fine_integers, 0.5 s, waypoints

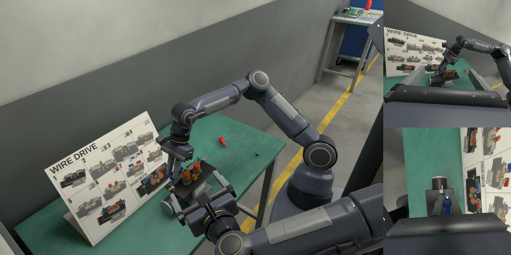R 537 49 960, 10 33 -94, 96 -29 0, 17. L 371 236 1144, 65 -73 -21, -68 -69 26, 110. Base. Camera 196 664 1664, 32 -75 -59, -93 -38 -2
53688,4900,96038,-23301,-17296,-4163,1703,37089,23550,114414,19546,-5778,13946,11000,0,0,0

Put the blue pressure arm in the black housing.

53676,4866,93202,-23311,-17297,-4152,790,37083,23557,114415,19544,-5788,13956,11000,12,-18,2
